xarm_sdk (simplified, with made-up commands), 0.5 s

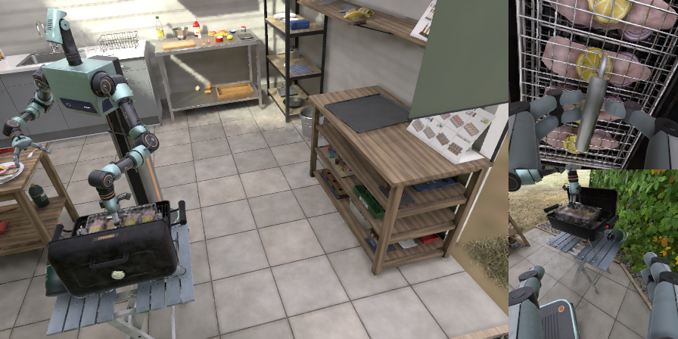R 373 -147 1028, 30 86 -42, 94 -33 0, 126, tips 0 -75 146, 12 74 147, -12 74 147. L 485 483 899, 0 0 -100, 67 74 0, 25, tips 0 22 130, 12 -20 131, -12 -20 130. Base. Camera 1142 1484 1870, -73 -36 -58, -41 91 -6
right.set_servo_cartesian([373.4, -146.6, 1027.7, 179.7, -65.4, 71.1])
right.set_gripper_position(850)
right.move_thumb(0.0, -74.9, 145.6)
right.move_index(11.5, 73.7, 146.7)
right.move_middle(-11.5, 73.7, 146.7)
left.set_servo_cartesian([485.2, 482.5, 898.7, 180.0, 0.1, 137.7])
left.set_gripper_position(165)
left.move_thumb(0.0, 22.0, 130.1)
left.move_index(11.5, -19.6, 130.6)
left.move_middle(-11.5, -19.7, 130.3)
base.move(0.0, 0.0, 0.0)

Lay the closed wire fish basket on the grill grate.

right.set_servo_cartesian([373.4, -146.5, 1028.0, 179.7, -65.4, 71.1])
right.move_index(11.5, 73.6, 146.8)
right.move_middle(-11.5, 73.6, 146.8)
left.set_servo_cartesian([485.1, 482.3, 904.2, 180.0, 0.0, 137.7])
left.set_gripper_position(225)
left.move_thumb(0.0, 25.7, 129.5)
left.move_index(11.5, -25.0, 131.0)
left.move_middle(-11.5, -25.2, 130.7)
base.move(-0.1, 0.2, 0.0)
